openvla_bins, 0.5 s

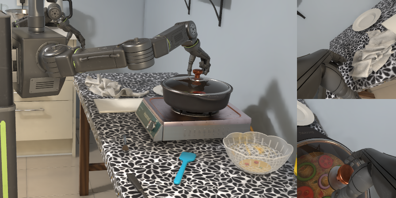R 196 -106 1906, -8 95 29, 81 -11 57, 66, tips 13 0 104, 20 79 105, 5 79 106, -8 34 55, -18 34 49. L -375 -263 2384, -5 96 29, -88 9 -47, 81, tips 13 10 103, 18 -89 104, 3 -90 105, -11 -90 102, -24 -88 86. Base. Camera 682, 5 -96 -29

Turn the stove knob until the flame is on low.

128 114 124 128 128 128 208 128 128 128 128 128 128 128 128 128 128 128 128 128 128 129 128 128 128 128 128 128 255 128 128 128 128 128 128 128 128 128 128 128 128 128 128 128 128 128 128
